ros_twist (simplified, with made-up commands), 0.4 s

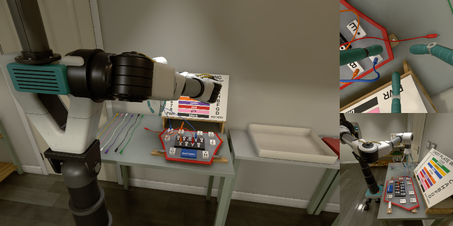R 590 -153 1026, 1 2 -100, 88 47 2, 50, tips 0 -31 200, 27 16 200, -28 15 200. Base. Camera -415 -365 1549, 88 12 -46, 14 -99 2

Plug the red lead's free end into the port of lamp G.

twist: {linear: {x: 0.065, y: 0.128, z: -0.199}, angular: {x: 0.03, y: 0.02, z: -0.88}}
gripper: {position: 0.050}
thumb: {thumb_x: 0.000, thumb_y: 0.000, thumb_z: 0.000}
index: {index_x: 0.000, index_y: 0.000, index_z: 0.000}
middle: {middle_x: 0.000, middle_y: 0.000, middle_z: 0.000}
cmd_vel: {linear: {x: 0.000, y: 0.000}, angular: {z: 0.000}}
